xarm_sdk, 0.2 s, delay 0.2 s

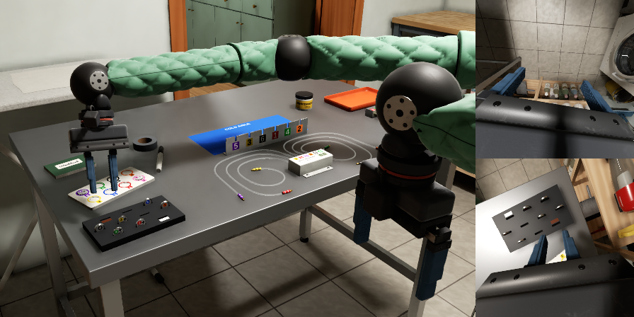R 1025 -423 71, 8 41 -91, 100 -1 8, 30. L 745 96 167, 0 0 -100, 0 100 0, 110. Camera 1123 461 546, -37 -82 -44, -91 41 0
right.set_servo_cartesian([1024.7, -423.5, 71.0, 175.1, -24.0, 91.3])
right.set_gripper_position(233)
left.set_servo_cartesian([744.9, 95.8, 167.3, 179.9, -0.1, -180.0])
left.set_gripper_position(850)

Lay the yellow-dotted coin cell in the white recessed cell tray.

right.set_servo_cartesian([1005.8, -367.4, 58.8, 178.2, -7.5, 99.2])
left.set_servo_cartesian([744.9, 95.8, 167.3, 179.9, 0.0, -180.0])
